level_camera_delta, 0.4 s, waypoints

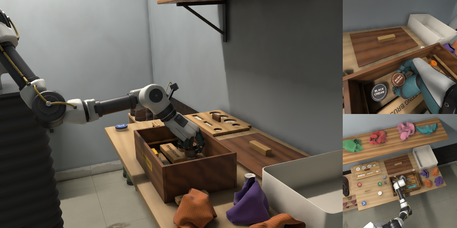R 40 419 1066, 8 92 39, 86 14 -50, 37, tips 15 20 124, 24 72 125, 6 73 125, -10 43 56, -22 42 51. Base. Camera 476, -2 27 96, 100 6 0

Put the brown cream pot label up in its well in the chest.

R500511500500500500485t501514498i499493499m500493498r500500500l501499500 B500500500
